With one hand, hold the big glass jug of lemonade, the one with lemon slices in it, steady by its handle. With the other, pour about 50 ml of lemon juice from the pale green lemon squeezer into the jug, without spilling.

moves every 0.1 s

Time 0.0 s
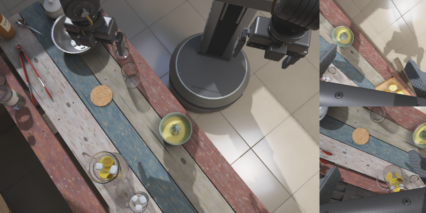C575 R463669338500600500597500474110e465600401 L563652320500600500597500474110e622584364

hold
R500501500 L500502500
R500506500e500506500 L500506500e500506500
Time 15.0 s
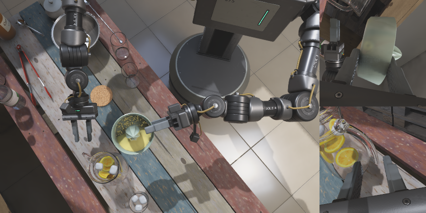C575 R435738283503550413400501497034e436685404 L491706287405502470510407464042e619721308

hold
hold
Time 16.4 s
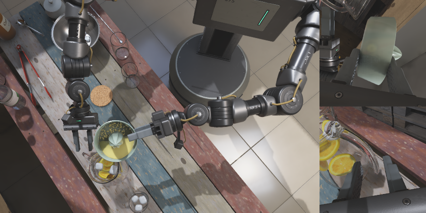C575 R436742275503550413400500497034e440685394 L476707282404501471511408461042e604719314

R501508485 L471500488
R501508487 L475501490
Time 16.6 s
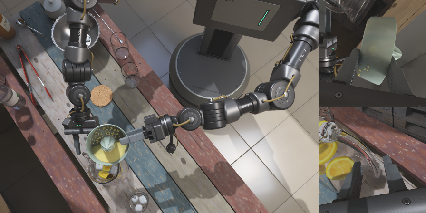C575 R436744272502550413400500497034e441686391 L471707279404501471511409460042e597717318

R501506489 L481500493
R501504492 L487499495501500501500
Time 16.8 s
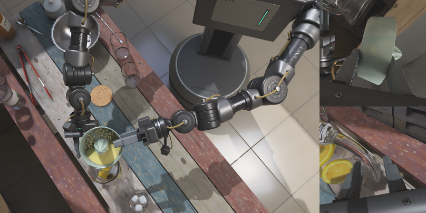C575 R436746269502550413400500497034e442688388 L466707278404501471511409460042e591715322

R501502495 L494498497
R501500498
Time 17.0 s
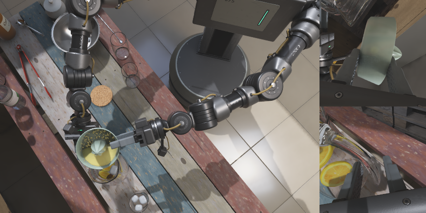C575 R436746268502550413400500497034e443688387 L465707277404501471511410459042e588714324

hold
hold
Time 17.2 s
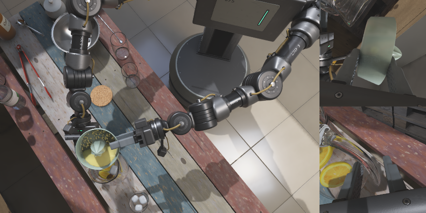C575 R436746268502550413400500497034e443688387 L465707277404501471511410459042e588714324

hold
R500499501500500500473
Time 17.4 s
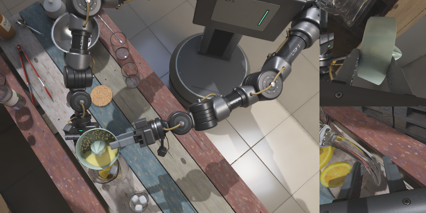C575 R436746268502550413400500497034e443688387 L465707277404501471511410459042e588714324

hold
hold
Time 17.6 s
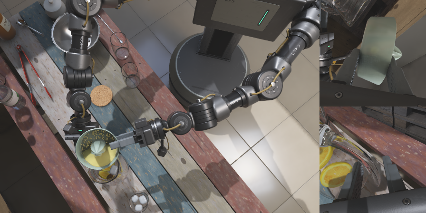C575 R436746268502550413400500497026e443688387 L465707277404501471511410459042e588714324

hold
hold
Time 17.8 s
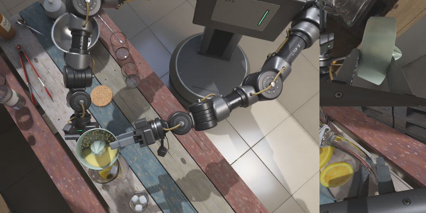C575 R436746268502550413400500497014e443688387 L465707277404501471511410459042e588714324

hold
hold
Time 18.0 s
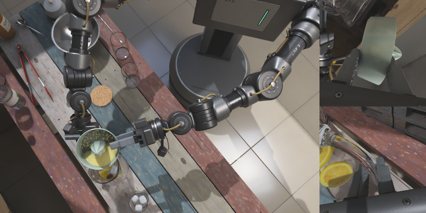C575 R436746268502550413400499497014e443688387 L465707277404501471511410459042e588714324

hold
hold
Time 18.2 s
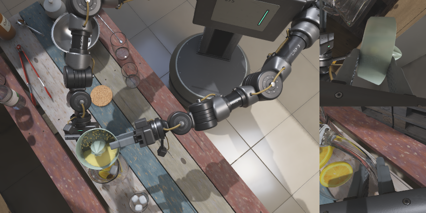C575 R436746268502550413400499497014e443688387 L465707277404501471511410459042e588714324

hold
L500499500502499501500
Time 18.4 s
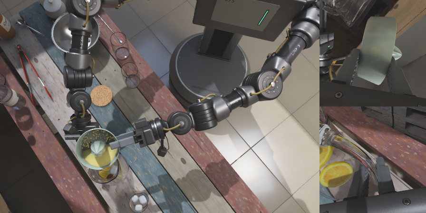C575 R436746268502550413400499497014e443688387 L465707277404501471511410459042e588714324

L500499500505499502500
L500499499507498503500
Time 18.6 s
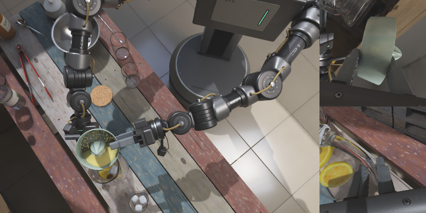C575 R436746268502550413400499497014e443688387 L464707277404502471512411456042e588714324

L501499497508498504500
L501499497509497504500
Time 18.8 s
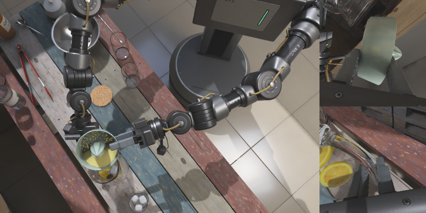C575 R436746268502550413400499497014e443688387 L464707276405502469514413452042e587714325

L501499497508498504500
L501499498508498504500
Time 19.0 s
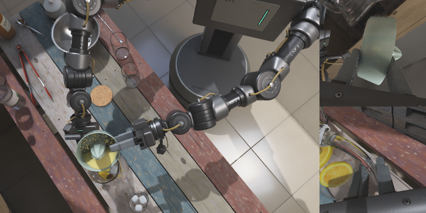C575 R436746268502550413400499497014e443688387 L464707275405501468517417447042e587715325

L501499498507498504500
L501498498507498503500
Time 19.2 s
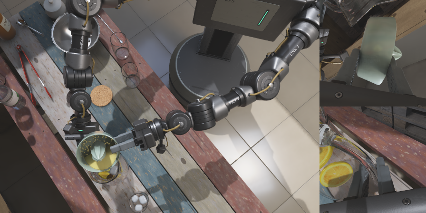C575 R436746268502550413400499497014e443688387 L465707275406501467519420443042e587716325

L500497499507498503500
L501497498507498504500
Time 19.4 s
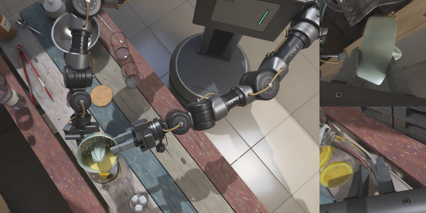C575 R436746268502550413400499497014e443688387 L465707274406502466521423440042e586716326

L501497498507498504500
L501497497507498504500
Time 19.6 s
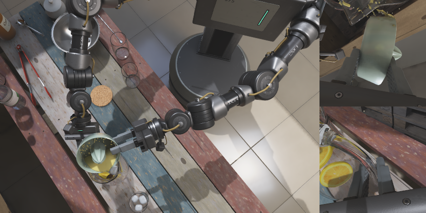C575 R436746268502550413400499497014e443688387 L465707274407501464523426436042e586716326

L501497498508498504500
L501498498507498504500
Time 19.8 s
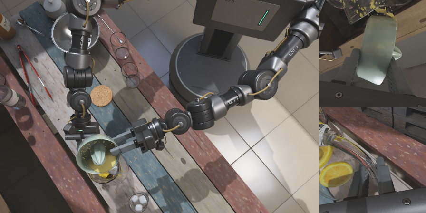C575 R436746268502550413400499497014e443688387 L464707274407501463526430433042e585716327

L502498497507498504500
L502498497507498504500
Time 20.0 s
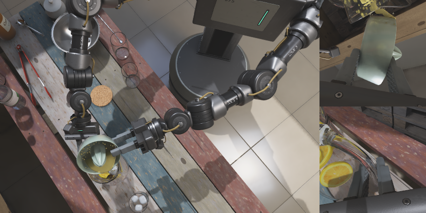C575 R436746268502550413400499497014e443688387 L465706273408501462528434430042e585717327

L502498497507498504500
L501498498507498504500
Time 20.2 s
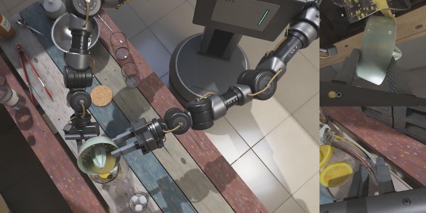C575 R436746268502550413400499497014e443688387 L465706272408501461530439427042e585717327

L501498497507498504500
L501498498507498504500
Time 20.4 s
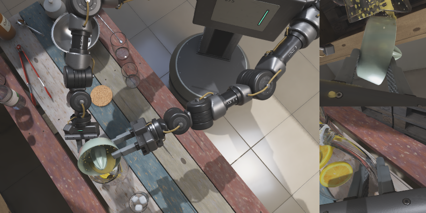C575 R436746268502550413400499497014e443688387 L465706272409501460533443425042e584717327

L502498498506498504500
L501498499504499503500
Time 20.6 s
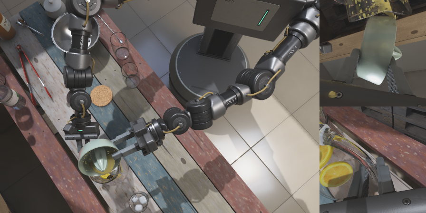C575 R436746268502550413400499497014e443688387 L465706271409501458535447423042e584718328

hold
hold
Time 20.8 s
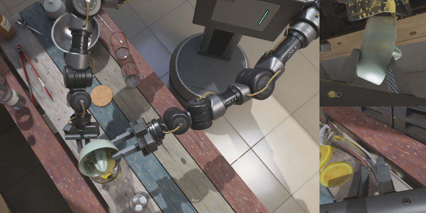C575 R436746268502550413400499497014e443688387 L465706271409501458536449422042e584718328

L501499501
hold
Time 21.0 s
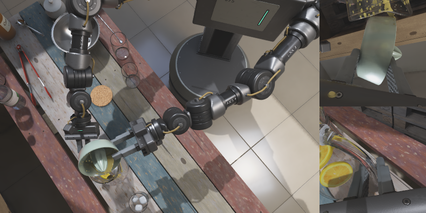C575 R436746268502550413400499497014e443688387 L465706271409501458536449422042e584718328

hold
hold
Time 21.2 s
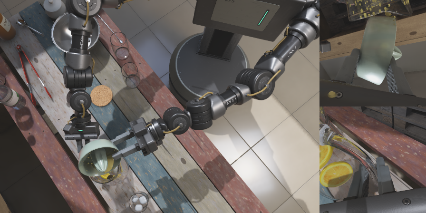C575 R436746268502550413400499497014e443688387 L465706271409501458536449422042e584718328

hold
L501499502496501499500
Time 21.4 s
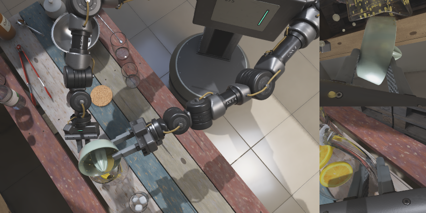C575 R436746268502550413400499497014e443688387 L465706271409501458536449422042e584718328

L500499503492502497500
L500499505488503495500
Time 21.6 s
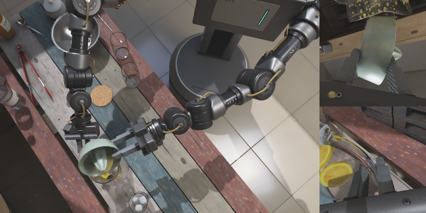C575 R436746268502550413400499497014e443688387 L465706271409501459534445424042e584718327

L499499506487504494500
L499500507485504494500
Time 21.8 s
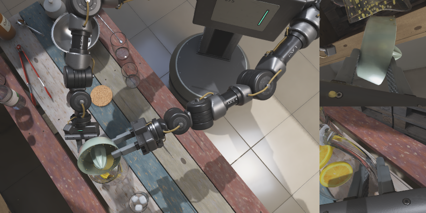C575 R436746268502550413400499497014e443688387 L465707273408501461530437428042e585717327

L500500506484504494500
L500501506484504494500
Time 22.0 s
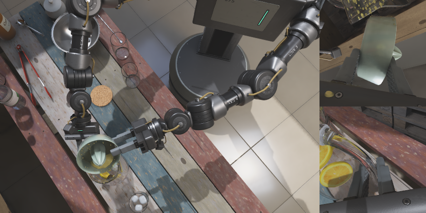C575 R436746268502550413400499497014e443688387 L464707274407501464525429434042e585716326

L501500505484504494500
L501500506484504495500
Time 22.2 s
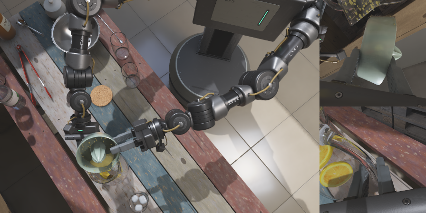C575 R436746268502550413400499497014e443688387 L464707275406502466520422441042e586716326

L501499506484504495500
L504499507485504495500
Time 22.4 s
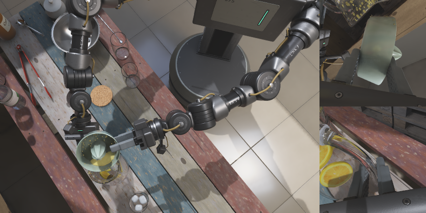C575 R436746268502550413400499497014e443688387 L465707276405501468516415449042e587715325

L509499508485503495500e517497486
L523498511487500497500
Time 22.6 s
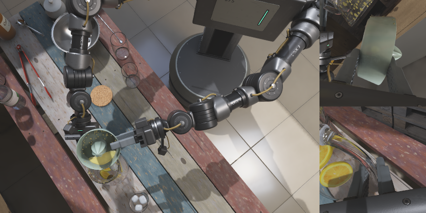C575 R436746268502550413400499497014e443688387 L466707277405502470512410457042e590715323

L536498516490499498500
L544497519492498498500
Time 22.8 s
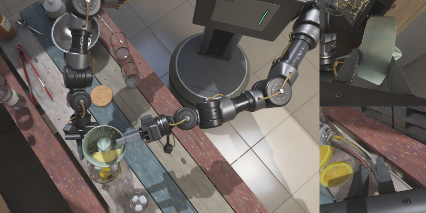C575 R436746268502550413400499497014e443688387 L471707280405501469510407464042e598716317

L544498519493498498500
L538497517493498498500
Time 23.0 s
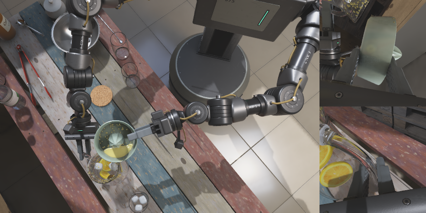C575 R436746268502550413400499497014e443688387 L480707283405502468509406468042e608718312

L532497514495498499500
L524497510496499499500
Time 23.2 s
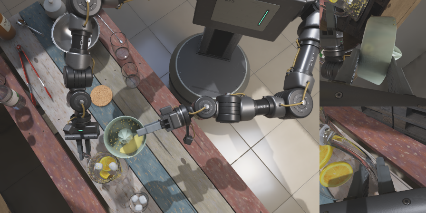C575 R436746268502550413400499497014e443688387 L486707286406502466508404472042e614719309

L517498507497499500500
L510498504
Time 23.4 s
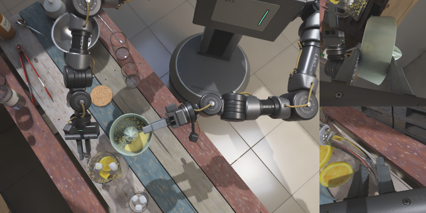C575 R436746268502550413400499497014e443688387 L490707287406502466508404474042e618719308

hold
hold
